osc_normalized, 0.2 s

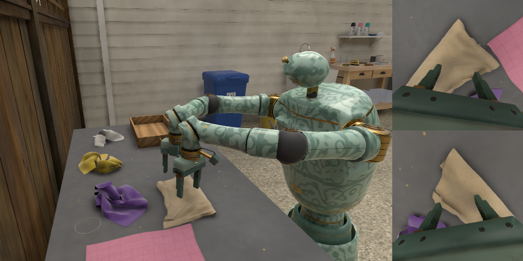R 651 -96 69, 6 3 -100, -85 53 -4, 74. L 647 45 70, 6 -3 -100, 85 52 4, 72. Base. Camera 886 816 563, -31 -89 -33, -94 33 0

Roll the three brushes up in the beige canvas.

[-0.063, 0.003, 0.007, -0.009, 0.024, 0.221, -0.34, -0.062, -0.016, 0.013, 0.013, 0.025, -0.221, -0.39, 0.000, 0.000, 0.000]
